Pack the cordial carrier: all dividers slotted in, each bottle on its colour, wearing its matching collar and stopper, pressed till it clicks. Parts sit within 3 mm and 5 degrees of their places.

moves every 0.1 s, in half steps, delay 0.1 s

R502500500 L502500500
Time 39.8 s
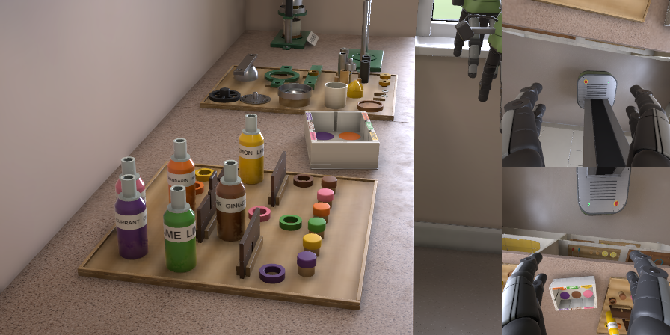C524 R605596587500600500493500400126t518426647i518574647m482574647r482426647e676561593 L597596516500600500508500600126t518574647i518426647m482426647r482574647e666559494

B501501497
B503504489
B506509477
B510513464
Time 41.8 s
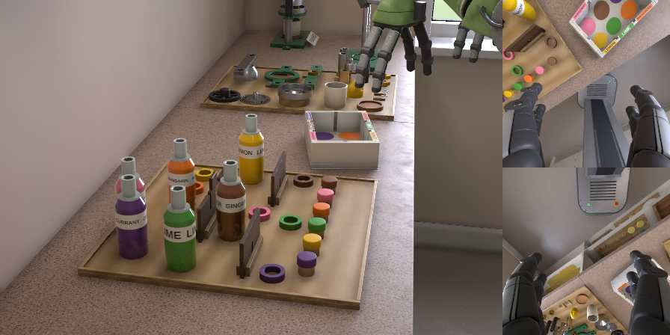C524 R617596611500600500426500433126t518426647i518574647m482574647r482426647e673561566 L562596565500600500574500567126t518574647i518426647m482426647r482574647e599559501

B503503490
hold
hold
hold
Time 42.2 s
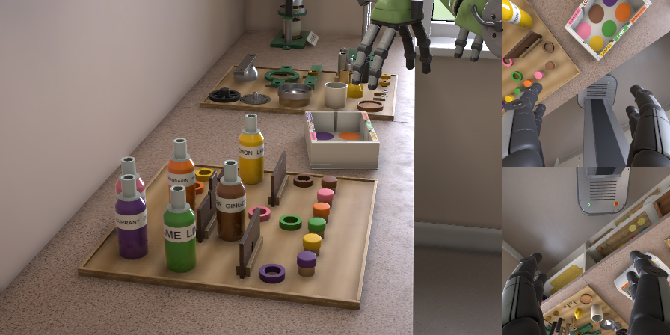C524 R619596612500600500424500435126t518426647i518574647m482574647r482426647e673561565 L562596567500600500576500565126t518574647i518426647m482426647r482574647e596559503

hold
hold
hold
hold
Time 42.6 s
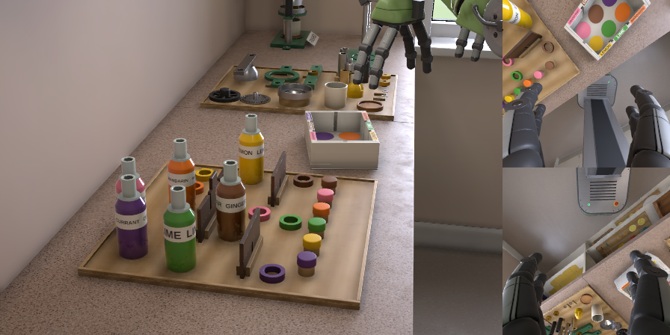C524 R619596612500600500424500435126t518426647i518574647m482574647r482426647e673561565 L562596567500600500576500565126t518574647i518426647m482426647r482574647e596559503

Le498508504
L498500496t500496500i500504500m500504500r500496500
L483508491500498500500t500490500i500510500m500510500r500490500
L465516482500490500500t500488500i500512500m500512500r500488500
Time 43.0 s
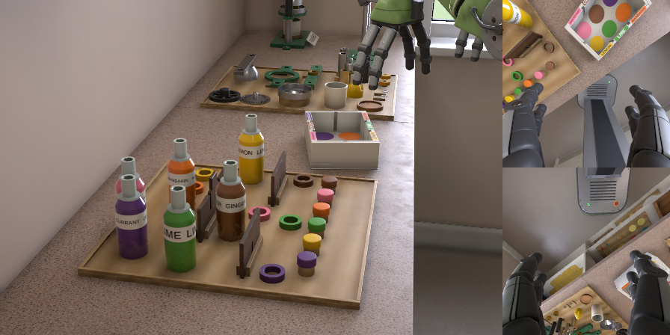C524 R619596612500600500424500435126t518426647i518574647m482574647r482426647e673561565 L562596567500600500576500565126t518571647i518429647m482429647r482571647e596560503

L449526475502478498500t500490500i500511500m500511500r500489500
L444528473502468498500t500493500i500511500m500511500r500489500
L447524475502464498500t500495500i500511500m500511500r500489500
L455520477502462498500t500495500i500511500m500511500r500489500
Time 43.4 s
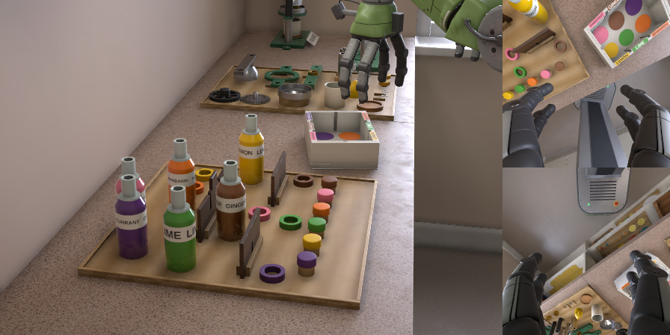C524 R619596612500600500424500435126t518426647i518574647m482574647r482426647e673561565 L552601562502600501564498577098t518558647i518444647m482444647r482556647e595564504

L461514480504462498500t500494500i500511500m500511500r500489500
L465512480504462500500t500493500i500511500m500511500r500489500
L465508480502462500500t500492500i500511500m500511500r500489500
L465508482502462500500t500491500i500512500m500512500r500488500
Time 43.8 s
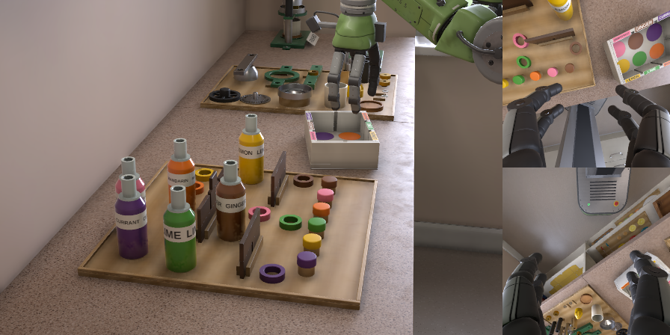C524 R619596612500600500424500435126t518426647i518574647m482574647r482426647e673561565 L543605558502600504541495591076t518550647i518458647m482458647r482542647e594568505

L463506482502462500500t500491500i500512500m500512500r500488500
L463506482504462500500t500491500i500512500m500512500r500488500e492502504
L463504480504462500500t500490500i500513500m500513500r500487500e494496502
L463504480504462500500t500488500i500513500m500513500r500487500e492498502
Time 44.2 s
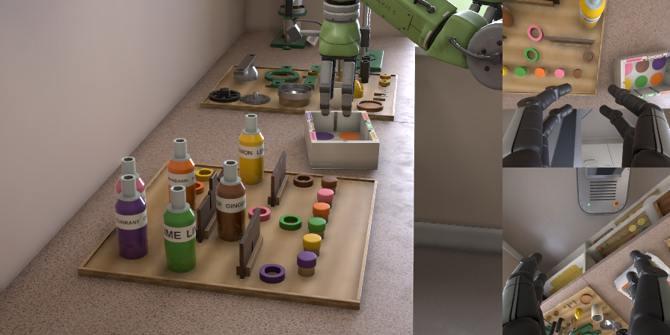C524 R619596612500600500424500435126t518426647i518574647m482574647r482426647e673561565 L536606555502600507515493599050t518538647i518472647m482472647r482528647e592570506

L463502480504462500500t500488500i500506500m500506500r500494500e490500503
L463502482504460500500t500487500i500506500m500506500r500494500e490500503
L463500482502460502500t500487500
L463500482502462502500t500492497i500515495m500515495r500485495
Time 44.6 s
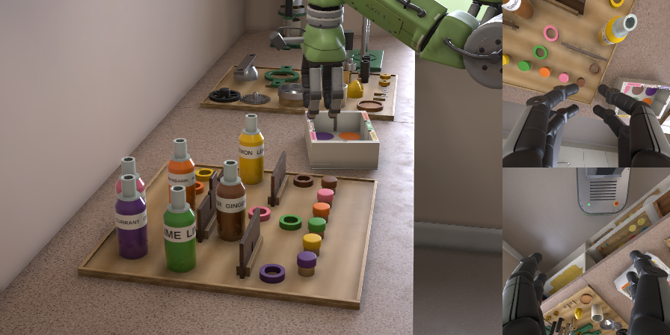C524 R619596612500600500424500435126t518426647i518574647m482574647r482426647e673561565 L528607551500600510487490599024t518522647i518482647m482482647r482518647e590570506

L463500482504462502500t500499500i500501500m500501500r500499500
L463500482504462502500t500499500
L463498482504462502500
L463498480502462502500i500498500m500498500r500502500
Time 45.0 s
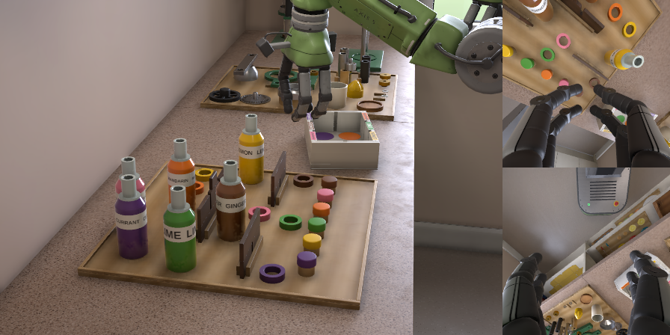C524 R619596612500600500424500435126t518426647i518574647m482574647r482426647e673561565 L520607547496599511461488591016t518517646i518485647m482485647r482515647e587572507

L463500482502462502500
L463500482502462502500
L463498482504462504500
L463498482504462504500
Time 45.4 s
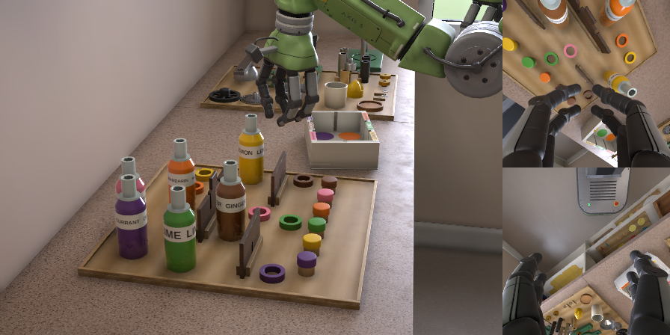C524 R619596612500600500424500435126t518426647i518574647m482574647r482426647e673561565 L512607544492599511438486577016t518516646i518484646m482484646r482516646e583574508

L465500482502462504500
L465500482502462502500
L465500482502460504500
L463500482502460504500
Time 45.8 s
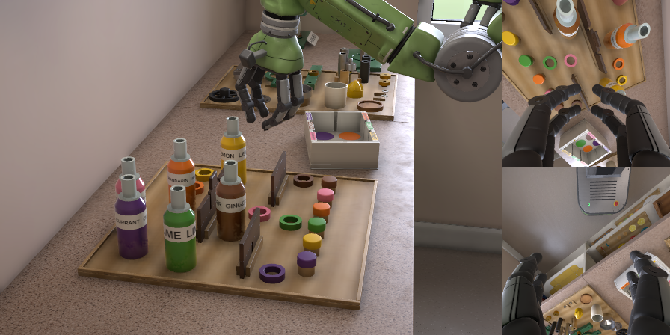C524 R619596612500600500424500435126t518426647i518574647m482574647r482426647e673561565 L505607540487599510422484560016t518516646i518484646m482484646r482516646e579575509

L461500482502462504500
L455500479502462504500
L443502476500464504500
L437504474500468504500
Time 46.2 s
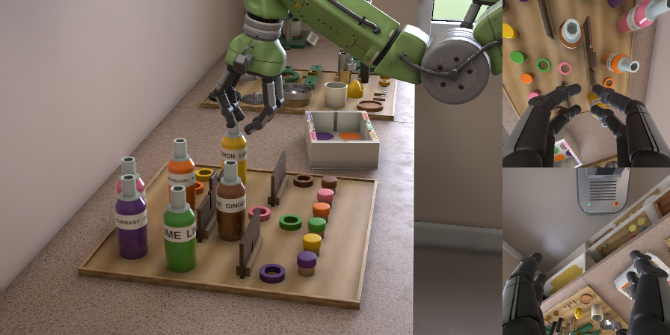C524 R619596612500600500424500435126t518426647i518574647m482574647r482426647e673561565 L494608536482598507407481533016t518516646i518484646m482484646r482516646e574576509

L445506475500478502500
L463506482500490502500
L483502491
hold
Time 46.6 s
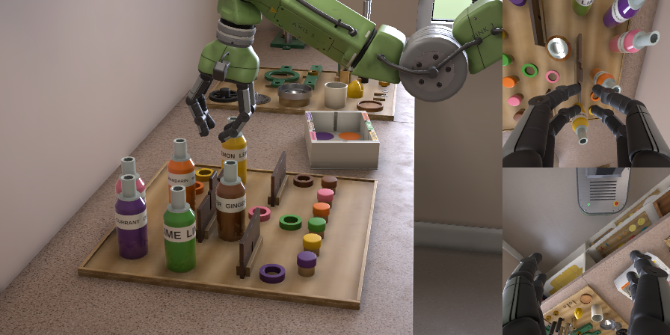C524 R618596612500600500424500435126t518426647i518574647m482574647r482426647e673561565 L484609531480598504404480520016t518516646i518484646m482484646r482516646e566576510

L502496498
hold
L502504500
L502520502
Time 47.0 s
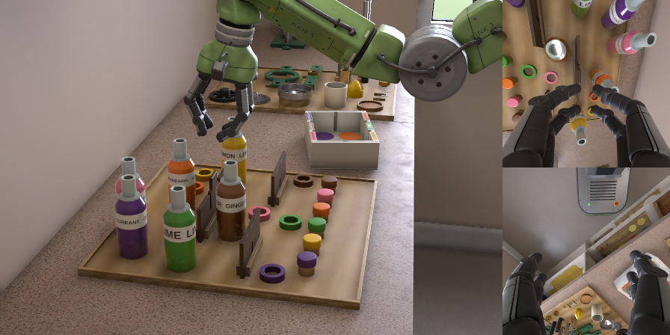C524 R619596612500600500424500435126t518426647i518574647m482574647r482426647e673561565 L484609531480598504404479521016t518516646i518484646m482484646r482516646e566576510

L504540502
L502566502
L502584500
L502586500
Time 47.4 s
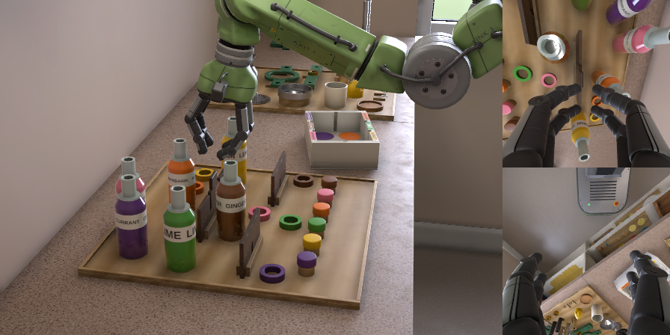C524 R618596612500600500424500435126t518426647i518574647m482574647r482426647e673561565 L484620532480598504404480521016t518516646i518484646m482484646r482516646e567578510

L504574500502502502500
L504552498
L504532498
hold
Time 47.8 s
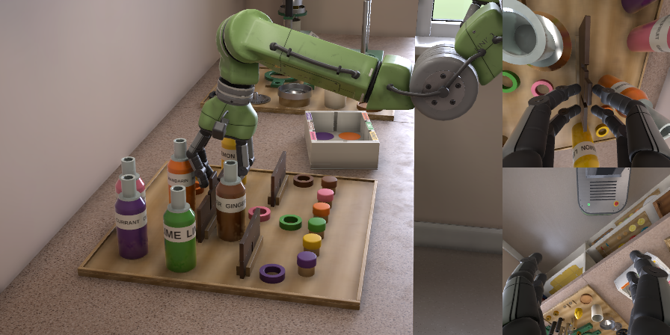C524 R618596612500600500424500435126t518426647i518574647m482574647r482426647e673561565 L484633532480598505405479521016t518516646i518484646m482484646r482516646e570582509

L502502500
hold
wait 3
L504496498
hold
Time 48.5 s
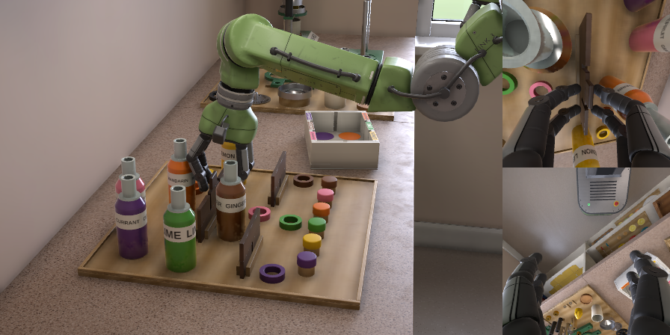C524 R618596612500600500424500435126t518426647i518574647m482574647r482426647e673561565 L484634532480598505405479521016t518516646i518484646m482484646r482516646e571583509

hold
hold
Lt500497500i500503500m500503500r500497500
Lt500496500i500504500m500504500r500496500
L500500500t500496500i500504500m500504500r500496500
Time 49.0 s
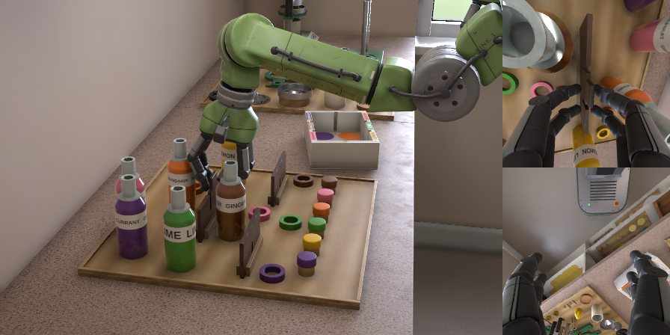C524 R618596612500600500424500435126t518426647i518574647m482574647r482426647e673561565 L484634532480598505405479521013t518515646i518486646m482486646r482514646e571583509

Lt500496500i500504500m500504500r500496500
Lt500496500i500504500m500504500r500496500
Lt500496500i500504500m500504500r500496500
Lt500498499i500503499m500503499r500497499
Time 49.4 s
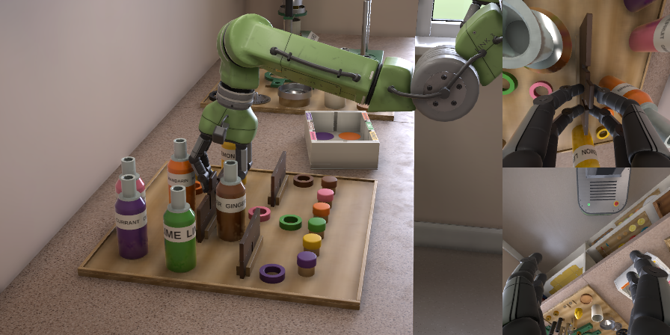C524 R618596612500600500424500435126t518426647i518574647m482574647r482426647e673561565 L484634532480598505405479521004t518510647i518490647m482490647r482510647e571583509

Lt500480489i500529483m500529483r500471483
Lt500465475i500547460m500547460r500453460
Lt500459465i500552444m500552444r500448444
L502490500i500552446m500551446r500449446
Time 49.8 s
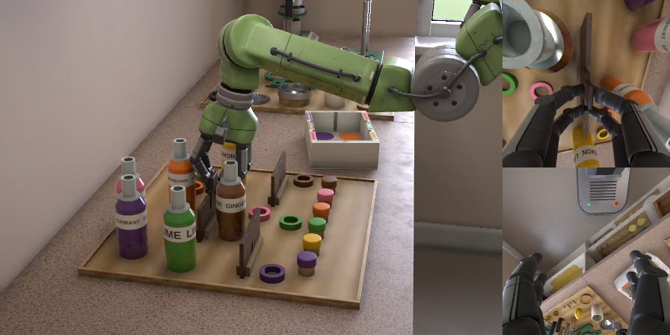C524 R618596612500600500424500435126t518426647i518574647m482574647r482426647e673561565 L484635532480598505405479521000t518507645i518492645m482492645r482507645e571583509

L500474500m500551447
L500450500t500461467r500450447
L502422502r500450448
L504402508500498500500
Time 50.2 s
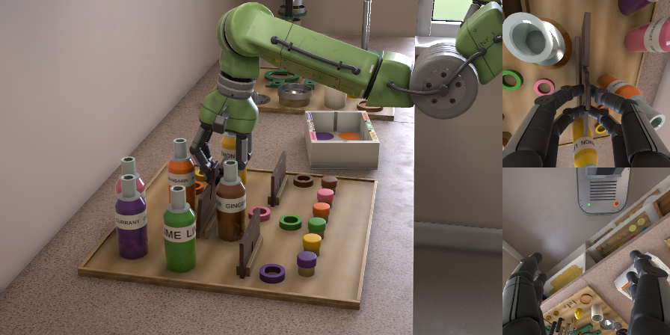C524 R618596612500600500424500435126t518426647i518574647m482574647r482426647e673561565 L484628532480598505405479521000t518506644i518492645m482492645r482507645e570582509

L509394519
L514398529500496498500
L517412543500494498500
L523430557498494496500
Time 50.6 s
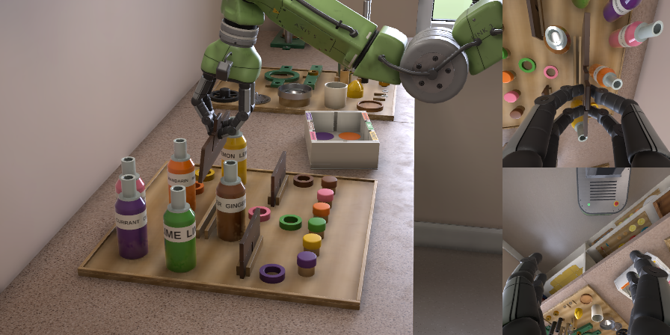C524 R618596612500600500424500435126t518426647i518574647m482574647r482426647e673561565 L486608536480598504404479519000t518506644i518492645m482492645r482507645e567577511

L532450574498494496500
L541464587500494496500
L552480593500494496500
L562488592500494496500
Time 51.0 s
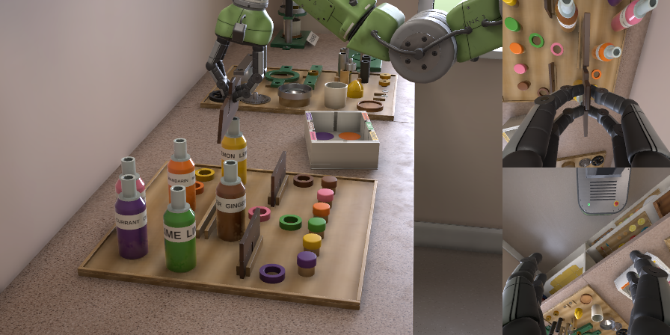C524 R618596612500600500424500435126t518426647i518574647m482574647r482426647e673561565 L491599549481598503403481516000t518506644i518492645m482492645r482507645e565571517

L571496588500494496500
L575500585500492496500e522492527
L577504581500492496500
L577506581502494496500
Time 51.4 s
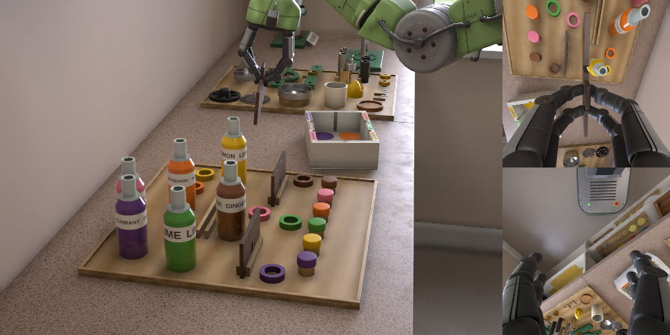C524 R619596612500600500424500435126t518426647i518574647m482574647r482426647e673561565 L504598568484599501402484511000t518506644i518492645m482492645r482507645e569570524

L577510579502494496500
L579510579502494496500
L579512579500494496500
L577514579500494496500
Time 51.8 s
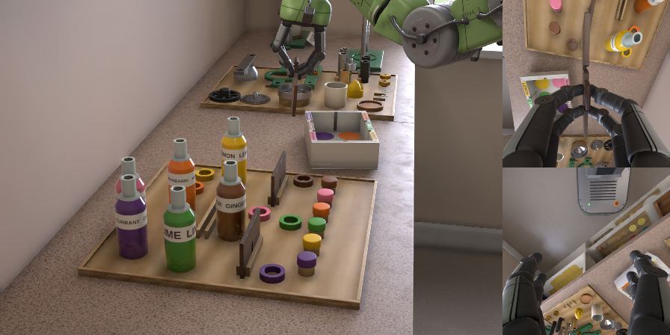C524 R619596612500600500424500435126t518426647i518574647m482574647r482426647e673561565 L522600587486599501401486506000t518506644i518492645m482492645r482507645e573570530

Re500502500 L575520579500494496500e518494537
L573524577502494496500
L571528577502494498500
L564536570502496498500
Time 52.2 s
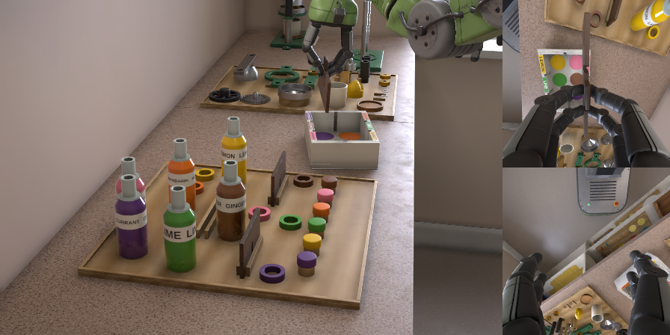C524 R619596612500600500424500435126t518426647i518574647m482574647r482426647e673561565 L537605604488599500401488501000t518506644i518492645m482492645r482507644e577569538

L547546553
L528552532
L511550513
L502540500
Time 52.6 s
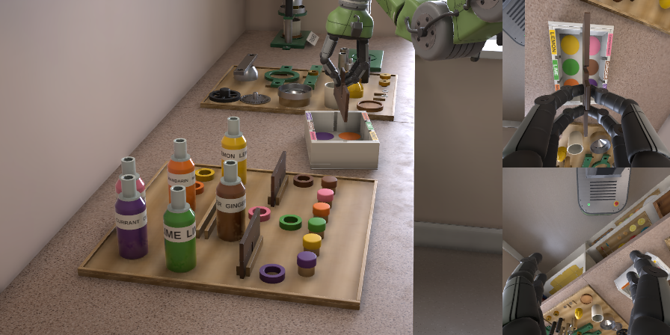C524 R619596612500600500424500435126t518426647i518574647m482574647r482426647e673561565 L545613614489599500401489500000t518506644i518492645m482492645r482507644e579571544

L498520496t500462468i500552446
hold
hold
hold
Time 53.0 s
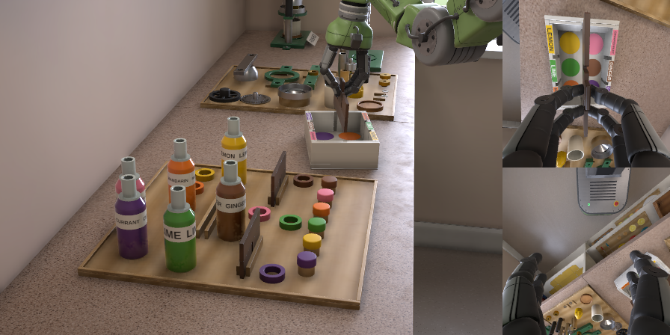C524 R619596612500600500424500435126t518426647i518574647m482574647r482426647e673561565 L545619614489599501401489500000t518506644i518492645m482492645r482507644e580573544

hold
L500500498
hold
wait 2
L501504486500502498500
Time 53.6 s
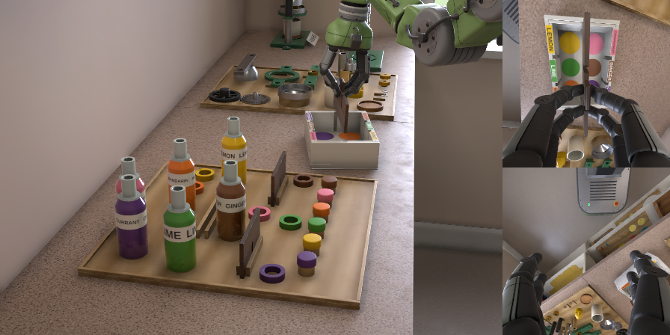C524 R619596612500600500424500435126t518426647i518574647m482574647r482426647e673561565 L545619614489599501401489500000t518506644i518492645m482492645r482507645e580573544

L501512476502504496500
L501514476504502496500
L501512486506500498500
L500508494506502500500
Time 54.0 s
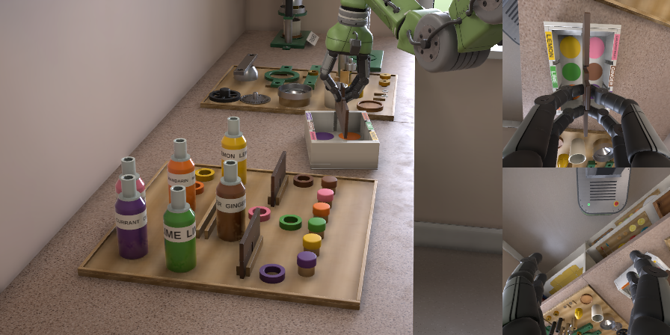C524 R619596612500600500424500435126t518426647i518574647m482574647r482426647e673561565 L545621611491600502400491501000t518506644i518492645m482492645r482507644e580575540

L500504498502504500500
L498502498500508500500
L496502498500508500500
L498506496500502500500
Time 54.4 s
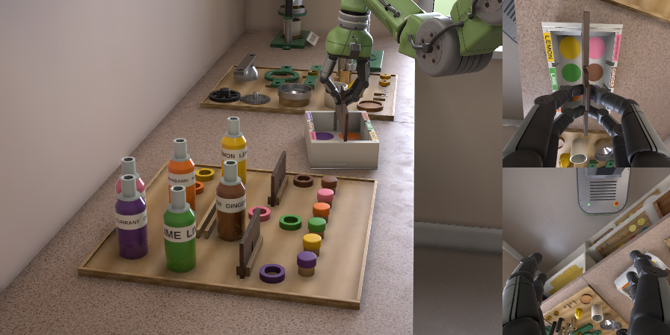C524 R619596612500600500424500435126t518426647i518574647m482574647r482426647e673561565 L545622611491600504400491504000t519506644i518492645m482492645r482507645e580576539

L502510496498494500500
L502510496498492500500
L498506498500492500500
L494506498502492500500t500463469m500551446
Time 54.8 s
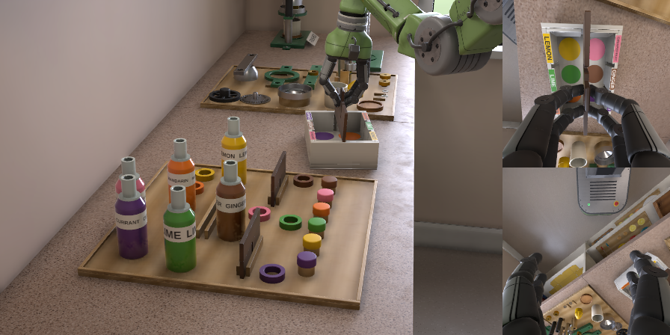C524 R619596612500600500424500435126t518426647i518574647m482574647r482426647e673561565 L545623610491600502400491503000t519506644i518492645m482492645r482507645e580576540

L494506498502492500500
L500508498500498500500
L508510500498506500500
L508510500
